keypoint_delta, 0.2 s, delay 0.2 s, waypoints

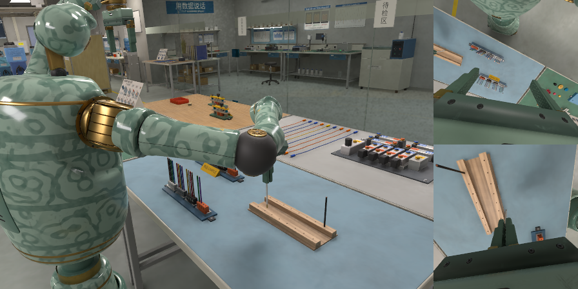R 132 432 874, 2 100 0, -82 1 -58, 4. L -318 36 1103, 0 100 0, -75 0 66, 110. Base. Camera 1405, -2 34 94, 100 6 0

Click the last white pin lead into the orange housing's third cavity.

R411490540494500497502500503 L500500500499500500499501500 B500501499
